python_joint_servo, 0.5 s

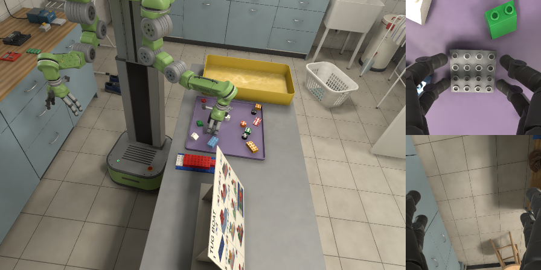R joints -5 -37 95 59 109 160 24, 427 -166 107, 0 0 -100, 0 100 0, 126, tips 18 -74 147, 18 74 147, -18 74 147, -18 -74 147. L joints 69 -16 81 37 64 -145 -1, 243 549 25, 3 -19 -98, -99 -13 0, 64, tips 18 40 147, 18 -40 147, -18 -40 147, -18 40 146. Torso joints 738. Base. Camera 1301 673 1044, -69 -11 -71, -24 97 8
right.servo_j([-0.087, -0.652, 1.666, 1.029, 1.908, 2.794, 0.425])
right.gripper.move(0.126)
right.move_thumb(0.018, -0.074, 0.147)
right.move_index(0.018, 0.074, 0.147)
right.move_middle(-0.018, 0.074, 0.147)
right.move_ring(-0.018, -0.074, 0.147)
left.servo_j([1.198, -0.280, 1.417, 0.644, 1.115, -2.538, -0.022])
left.gripper.move(0.064)
left.move_thumb(0.018, 0.040, 0.147)
left.move_index(0.018, -0.040, 0.147)
left.move_middle(-0.018, -0.040, 0.147)
left.move_ring(-0.018, 0.040, 0.146)
torso.move(0.738)
base.move(0.000, 0.000, 0.000)

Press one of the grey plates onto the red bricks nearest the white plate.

right.servo_j([-0.088, -0.651, 1.666, 1.027, 1.908, 2.794, 0.425])
left.servo_j([1.197, -0.276, 1.409, 0.645, 1.111, -2.533, -0.025])
left.gripper.move(0.042)
left.move_thumb(0.018, 0.031, 0.146)
left.move_index(0.018, -0.027, 0.146)
left.move_middle(-0.018, -0.027, 0.146)
left.move_ring(-0.018, 0.028, 0.146)
